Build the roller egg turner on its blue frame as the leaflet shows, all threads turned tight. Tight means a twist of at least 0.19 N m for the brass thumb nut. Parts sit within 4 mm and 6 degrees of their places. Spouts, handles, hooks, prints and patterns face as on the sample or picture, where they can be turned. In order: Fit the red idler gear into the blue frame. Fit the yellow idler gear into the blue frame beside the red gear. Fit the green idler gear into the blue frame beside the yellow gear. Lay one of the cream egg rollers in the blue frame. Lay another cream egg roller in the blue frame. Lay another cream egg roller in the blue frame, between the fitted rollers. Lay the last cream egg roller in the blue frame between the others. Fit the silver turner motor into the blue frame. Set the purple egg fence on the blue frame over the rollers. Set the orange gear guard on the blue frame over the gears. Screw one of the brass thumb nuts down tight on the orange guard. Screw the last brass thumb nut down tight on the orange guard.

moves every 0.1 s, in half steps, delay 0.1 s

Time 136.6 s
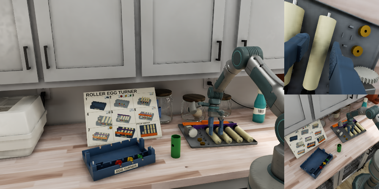C515 R603654563490596475401488491044e621529506

hold
hold
R501502497
R501508497
R501518497502500499500
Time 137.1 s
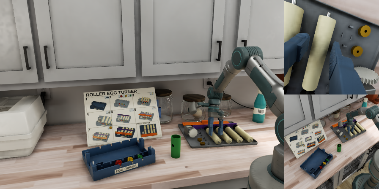C515 R603655563490596475401488491044e621530507

R499524498
R500522496
R503514496
R503506496
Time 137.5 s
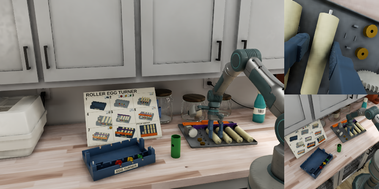C515 R603659563490597476401488491044e621532508

R503500496
hold
R501496497500500500460
R499498498500500500460
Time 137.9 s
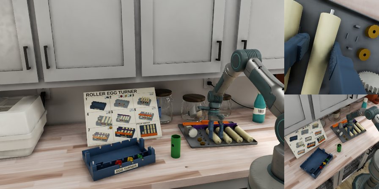C515 R604660563490597476401488491044e621533508

R499498498500500500460
R500498496500500500462
hold
hold
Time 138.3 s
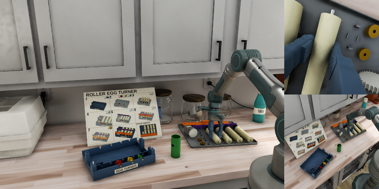C515 R604660563490597476401488491034e621533508

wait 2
R499486498
R498474496
R494454496501496502500
R485440492504492503500
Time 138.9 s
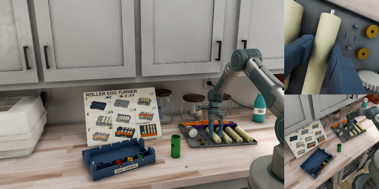C515 R604657563490596476401488491034e621530507

R461440483505476506500
R436450473508460512500
R414460469511446514500
R403464465512440516500
